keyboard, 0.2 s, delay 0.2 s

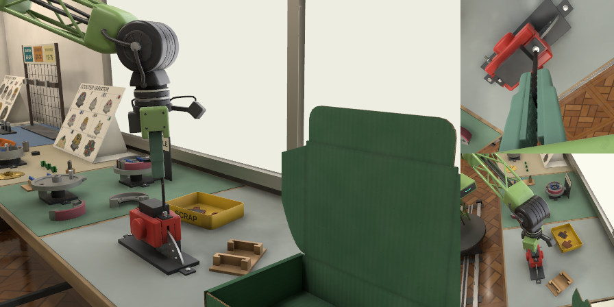R -138 233 856, 2 100 0, 19 0 -98, 4. Base. Camera 395, 0 21 98, 100 2 0

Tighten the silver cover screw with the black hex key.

> q2 x4
